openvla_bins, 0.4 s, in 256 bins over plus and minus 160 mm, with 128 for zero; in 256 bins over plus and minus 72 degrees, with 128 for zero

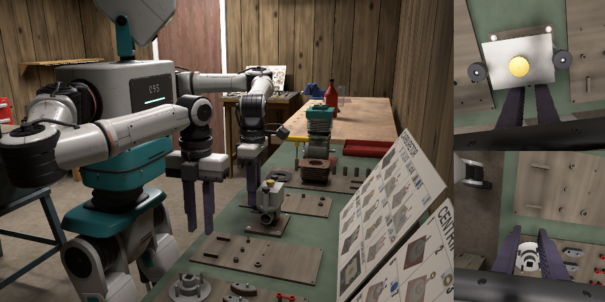R -58 167 811, 3 96 28, 93 7 -36, 29. L 75 133 1011, 3 96 28, -36 27 -89, 17. Base. Camera 480, -3 -96 -28

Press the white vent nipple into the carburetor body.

128 128 128 128 128 128 57 128 128 128 128 128 128 43 128 128 128
